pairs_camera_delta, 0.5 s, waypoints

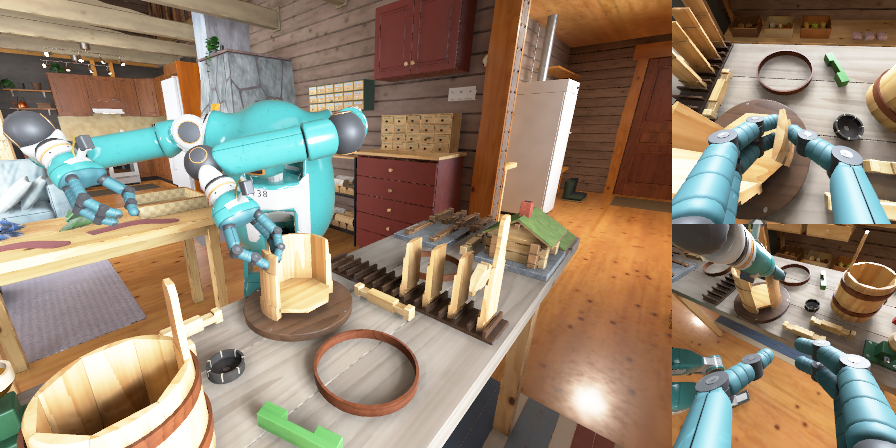R -408 -22 587, 75 67 0, -27 30 -92, 23, tips 0 -20 146, 12 19 147, -12 20 147. L -125 66 564, 58 79 -19, -66 32 -68, 4, tips 0 10 144, 12 -11 146, -12 -11 146. Base. Camera 364, -1 -95 -31

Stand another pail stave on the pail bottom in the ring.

R: position x=+0 y=+0 z=+0 rotation rx=+0.1 ry=-0.6 rz=-0.2 grip=+1 thumb thumb_x=+0 thumb_y=+0 thumb_z=+0 index index_x=+0 index_y=+1 index_z=+0 middle middle_x=+0 middle_y=+0 middle_z=+0 | L: position x=-4 y=+5 z=-3 rotation rx=+1.1 ry=-0.5 rz=-1.5 grip=-4 thumb thumb_x=+0 thumb_y=-27 thumb_z=-16 index index_x=+0 index_y=+25 index_z=-13 middle middle_x=+0 middle_y=+25 middle_z=-13 | base forward=+0 left=+0 turn_left=+0.0
